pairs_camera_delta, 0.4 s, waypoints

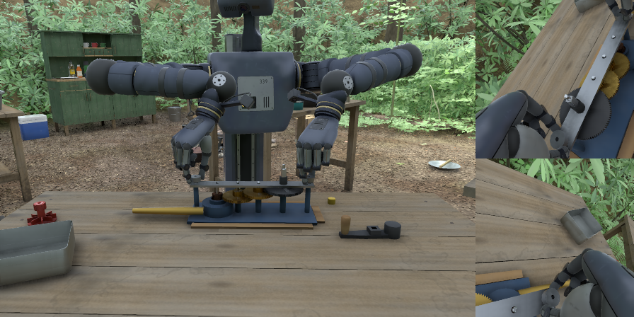R -97 40 826, 2 96 27, -69 21 -69, 10, tips 15 30 124, 15 65 126, 7 44 74, -10 40 66, -21 39 59. L 161 39 815, 1 96 28, 58 -24 78, 10, tips 15 -29 125, 15 -64 126, 6 -43 74, -10 -40 66, -22 -39 59. Base. Camera 360, -1 -96 -27

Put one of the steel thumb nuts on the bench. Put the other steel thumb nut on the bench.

R: position x=-1 y=-1 z=+1 rotation rx=+0.3 ry=+5.4 rz=+2.0 grip=-10 thumb thumb_x=+2 thumb_y=+14 thumb_z=-5 index index_x=+2 index_y=-14 index_z=-6 middle middle_x=+0 middle_y=+0 middle_z=-3 ring ring_x=+0 ring_y=+0 ring_z=-3 little little_x=+0 little_y=+0 little_z=-2 | L: position x=+0 y=+0 z=-1 rotation rx=-0.3 ry=+5.1 rz=+2.1 grip=-10 thumb thumb_x=+1 thumb_y=-14 thumb_z=-5 index index_x=+2 index_y=+17 index_z=-6 middle middle_x=+0 middle_y=+0 middle_z=-2 ring ring_x=+0 ring_y=+0 ring_z=-3 little little_x=+1 little_y=+0 little_z=-3 | base forward=+0 left=+0 turn_left=+0.0
